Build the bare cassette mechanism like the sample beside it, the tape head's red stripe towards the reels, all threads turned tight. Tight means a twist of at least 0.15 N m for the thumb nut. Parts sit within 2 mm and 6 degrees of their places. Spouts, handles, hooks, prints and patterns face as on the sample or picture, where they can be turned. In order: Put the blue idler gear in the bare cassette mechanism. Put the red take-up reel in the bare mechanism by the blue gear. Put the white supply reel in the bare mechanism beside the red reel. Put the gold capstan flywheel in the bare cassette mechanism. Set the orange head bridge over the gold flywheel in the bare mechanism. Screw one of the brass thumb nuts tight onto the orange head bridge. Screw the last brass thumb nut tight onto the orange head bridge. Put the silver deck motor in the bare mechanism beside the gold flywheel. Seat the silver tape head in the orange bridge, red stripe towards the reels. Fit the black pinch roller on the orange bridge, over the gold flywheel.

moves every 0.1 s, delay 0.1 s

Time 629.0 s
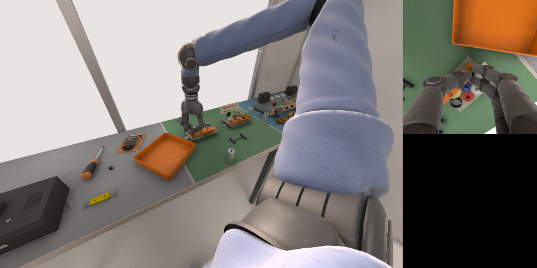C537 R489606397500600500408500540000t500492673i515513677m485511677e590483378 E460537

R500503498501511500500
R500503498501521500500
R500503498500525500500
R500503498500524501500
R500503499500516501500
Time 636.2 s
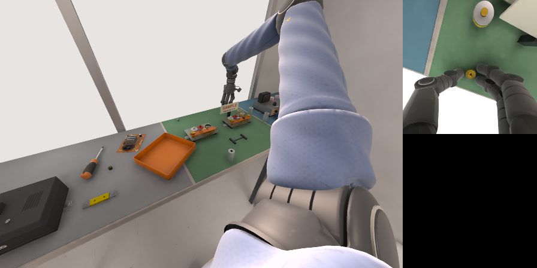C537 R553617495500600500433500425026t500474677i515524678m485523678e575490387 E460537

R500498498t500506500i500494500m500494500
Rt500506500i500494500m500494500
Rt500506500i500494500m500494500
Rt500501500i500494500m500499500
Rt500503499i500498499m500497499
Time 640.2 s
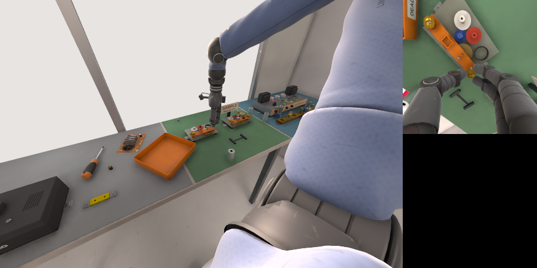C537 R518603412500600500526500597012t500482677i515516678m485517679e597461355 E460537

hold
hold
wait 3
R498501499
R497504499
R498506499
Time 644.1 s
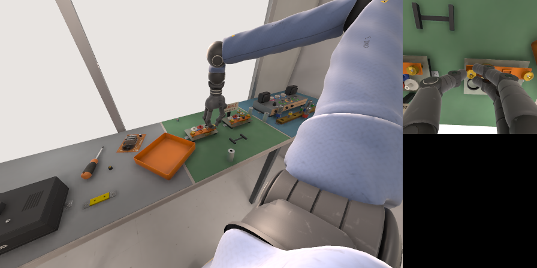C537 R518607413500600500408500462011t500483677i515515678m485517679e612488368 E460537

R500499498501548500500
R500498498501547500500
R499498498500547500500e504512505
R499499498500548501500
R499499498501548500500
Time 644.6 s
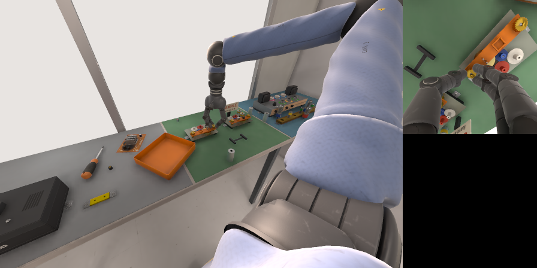C537 R518607412500600500412500547011t500483677i515515678m485517679e614492370 E460537

R499498498501548500500t500506498i500498500m500494498
R498499498500545500500t500502499i500499500m500497499e495489497
R499499499500540500500t500499500i500501500m500501500e489474491
R499498499501526500500t500498500i500502500m500502500e492480492
Rt500497500i500504500m500503500
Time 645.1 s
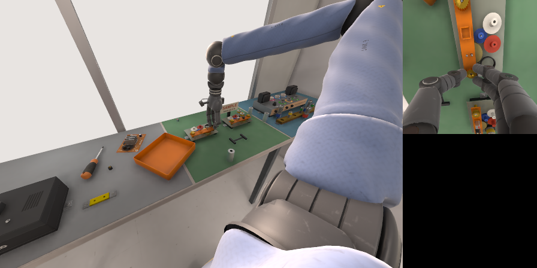C537 R517607412500600500476500597012t500481677i515515678m485517679e611488368 E460537

R501499499500502501500t500497500i500504500m500503500
hold
R499498498500499500500
R499497498500487500500i500501500
R500497498500471500500m500500499
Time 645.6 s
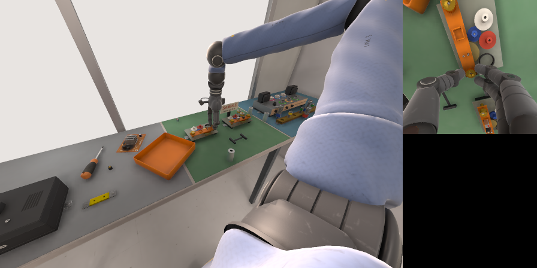C537 R517607412500600500485500599020t500478677i515520678m485521679e611486367 E460537

R501498499500460500500
R501498499500455499500
R501498500500453499500
R501498500500452500500
R501498499500451500500
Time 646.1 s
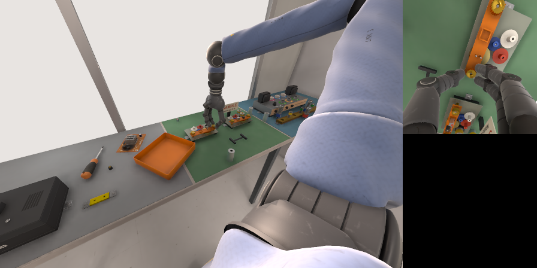C537 R518606412500600500424500565020t500478677i515520678m485521678e610482366 E460537

R501498499500450500500
R500498500500450500500
R500498500499451499500
R499499500500451499500
R499499500500450500500
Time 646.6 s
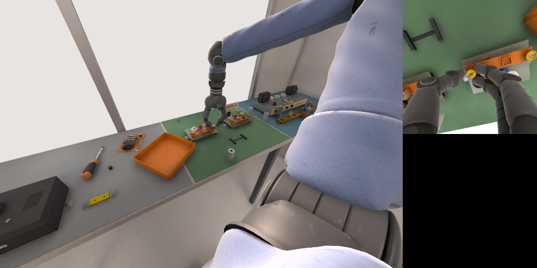C537 R518606413500600500402500480020t500478677i515520678m485521678e607477363 E460537

R500498500500450500500e492489497
R500498500500451500500
R498498499500451500500
R498499499500451500500
R499498499500450500500
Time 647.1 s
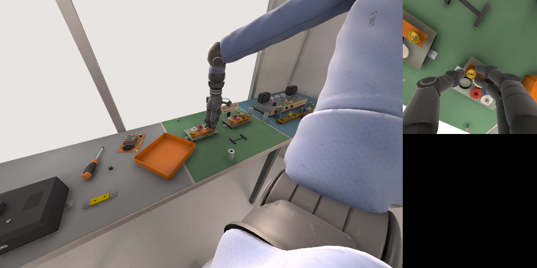C537 R518607413500600500457500410020t500478677i515520678m485521678e603471361 E460537

R499498499500450499500
R499498499500451499500
R498498499500451500500e488489496
R499498498499451500500
R499498498499450500500
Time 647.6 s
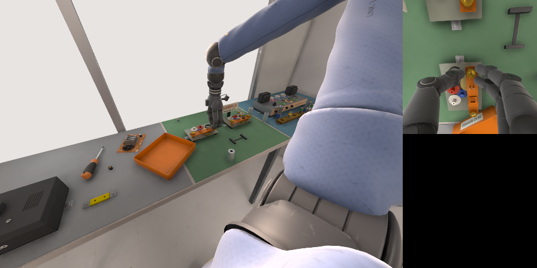C537 R517607414500600500545500411020t500478677i515520678m485521678e597465359 E460537

R499499498500450500500
R499499498500451500500
R499498497500451500500
R499498497500450500500
R500498498500450500500
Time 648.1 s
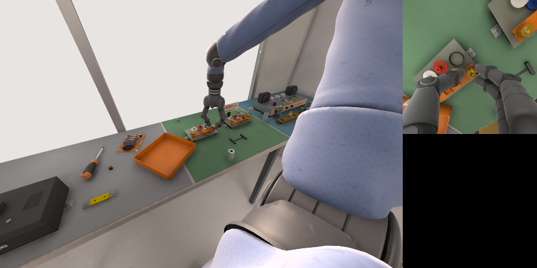C537 R517607413500600500598500482020t500478677i515520678m485521678e591458356 E460537

R500498498500451500500e487490495
R500499498499451500500
R500498497499451500500
R501498497500451500500t500504500i500496500m500497500
R501499497500454500500t500506500i500495500m500495500e510509505
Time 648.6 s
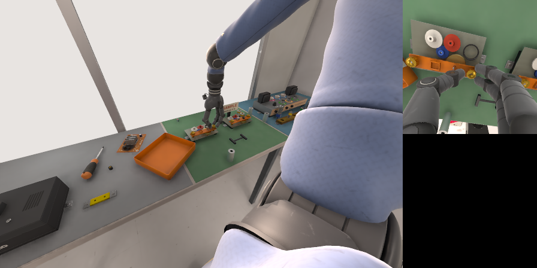C537 R517607413500600500574500567020t500478677i515520678m485521678e584452352 E460537

R501499498500460500500i500495500m500495500e530527516
R501500499500476500500t500506500i500495500m500500499e527526515
R500499499500491500500t500502499i500498499m500499499
Rt500506497i500497498m500497499
R499499499t500509496i500495498m500494499
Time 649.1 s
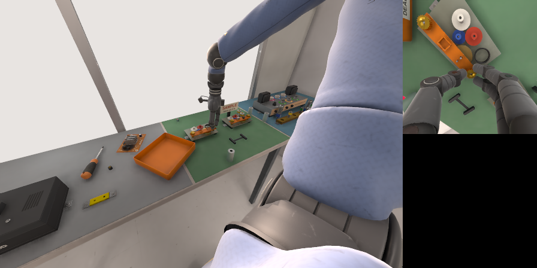C537 R517606412500600500526500597012t500482678i515516679m485518678e591458354 E460537

Rt500506498i500497499m500496499
Rm500495499
R500499499500508500500t500507497i500496498m500495498
R499499499500522500500m500494498
R499499500501536500500t500508497
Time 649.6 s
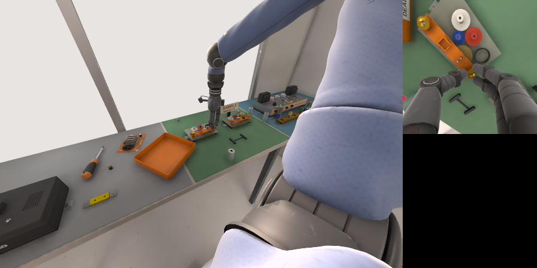C537 R517606412500600500531500595010t500483677i515515678m485517678e591458355 E460537

R500499500501545500500
R500499500500548500500i500497499
R500499500500549500500
R500499500501550500500
R500499500501550500500
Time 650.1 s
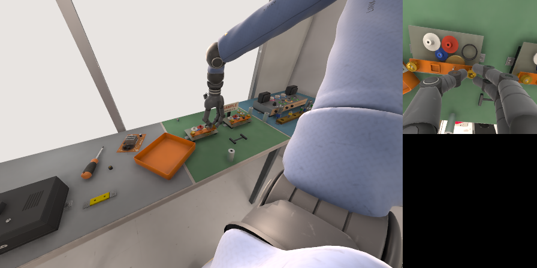C537 R517606413500600500589500545010t500483676i515514677m485517678e596464358 E460537

R500499500501549500500
R501499500501549500500
R501498500501550500500
R501499499500550500500
R501499499500549500500
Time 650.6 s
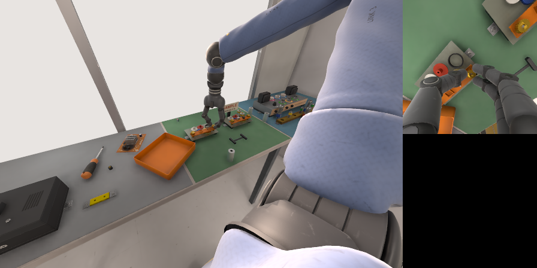C537 R517606413500600500590500456010t500483676i515514677m485517678e601470361 E460537

R501499499501549500500
R501499498501550500500
R501498498500550500500
R501499498500549500500
R501499498501549500500
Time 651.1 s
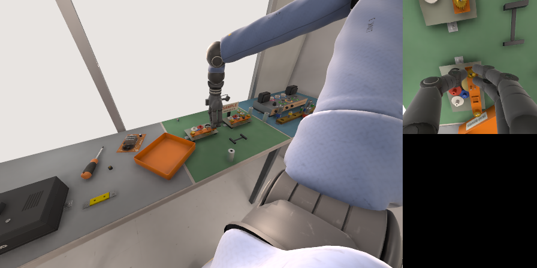C537 R518606414500600500520500402010t500483676i515514677m485517678e606476364 E460537

R501498498501550500500
R501499498500550500500
R501499497500549500500
R500498497501549500500
R500499497501550500500
